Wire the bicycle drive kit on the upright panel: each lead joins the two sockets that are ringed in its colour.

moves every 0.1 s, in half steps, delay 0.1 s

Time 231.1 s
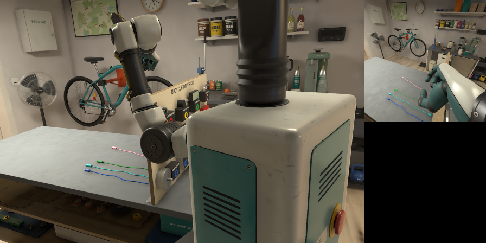C517 R454523479451580534531480593012t517528606i518566608m506543574r490541566l478539560e481563410

B552530500
B552530500
B551529500
B551529500
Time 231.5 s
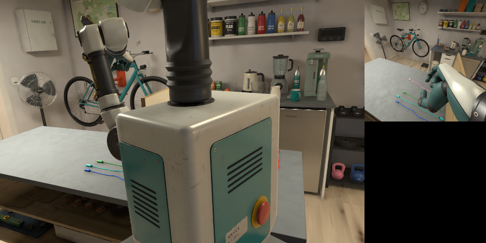C517 R431523485451580534531480593012t517528606i518566608m506543574r490541566l478539560e458563417

B550529500
B548528500
B546526500
B542524500
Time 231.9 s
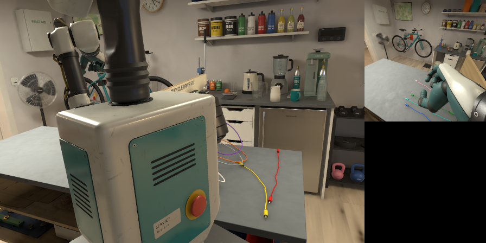C517 R408523492451580534531480593012t517528606i518566608m506543574r490541566l478539560e435563423

B540523500
B537522500
B534520500
B530517500
